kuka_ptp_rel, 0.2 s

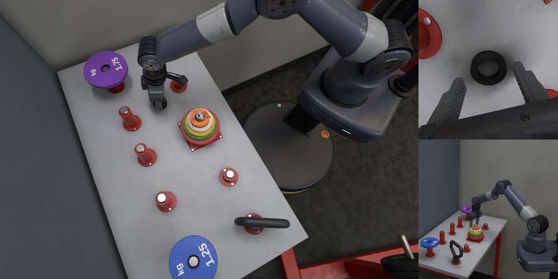R joints 52 67 53 0 55 -5, 446 -488 836, 6 -7 -100, 74 68 0, 64. Torso joints 524. Base. Camera 693 -107 1558, -30 -19 -93, -60 80 3

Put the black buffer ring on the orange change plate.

PTP_REL {A1 -0.04, A2 0.62, A3 -0.11, A4 0.00, A5 -0.51, A6 0.04}
